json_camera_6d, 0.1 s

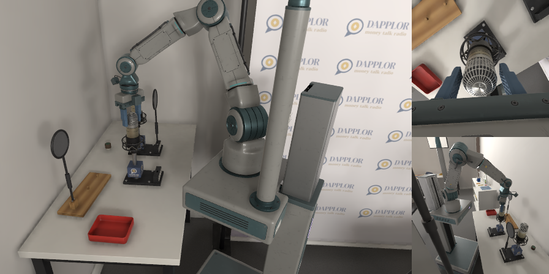R -295 -66 1182, -5 89 46, 55 -36 75, 59. Base. Camera 786, 4 -88 -47
{"arm": {"position": [-0.295, -0.066, 1.182], "rotation": [-0.833, -0.289, 0.472, 0.551, -0.362, 0.752], "gripper": 0.059}, "base": [0.000, 0.000, 0.000]}

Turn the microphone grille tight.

{"arm": {"position": [-0.295, -0.066, 1.182], "rotation": [-0.955, -0.173, 0.240, 0.292, -0.429, 0.855], "gripper": 0.059}, "base": [0.000, 0.000, 0.000]}
